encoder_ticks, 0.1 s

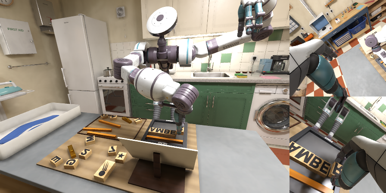R joints 110 -2 -100 62 124 -97 -117, 637 191 890, -3 -1 -100, -100 -1 3, 40, tips 21 27 153, 30 87 155, 6 87 154. L joints 42 105 18 117 101 -80 32, 535 450 1347, 0 0 -100, -100 0 0, 119, tips 21 14 152, 30 -130 154, 6 -130 154. Torso joints 449. Base. Camera 1287 231 1288, -90 -31 -32, -31 95 -5
3303,2026,911,2755,3456,944,716,40,21,27,153,30,87,155,6,87,154,2520,3243,2257,3385,3193,1134,2409,119,21,14,152,30,-130,154,6,-130,154,449,0,0,2048

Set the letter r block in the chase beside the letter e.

3283,2021,932,2743,3431,924,717,25,22,45,149,30,75,152,6,81,152,2520,3243,2257,3385,3193,1135,2409,119,21,14,152,30,-130,154,6,-130,154,449,0,0,2048
